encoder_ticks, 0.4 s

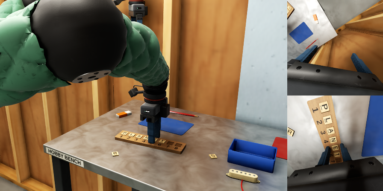R joints 113 20 -117 96 -70 70 -75, 780 30 22, 0 -1 -100, 61 79 0, 32. L joints 131 52 -117 86 113 -98 29, 809 444 300, 0 0 -100, 0 100 0, 110. Torso joints 560. Camera 565 -759 434, 21 92 -32, 97 -22 0
3335,2274,712,3144,1253,2841,1200,32,3540,2645,712,3026,3334,934,2381,110,560

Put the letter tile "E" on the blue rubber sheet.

3335,2274,712,3144,1253,2842,1200,0,3540,2645,712,3026,3334,934,2381,110,560
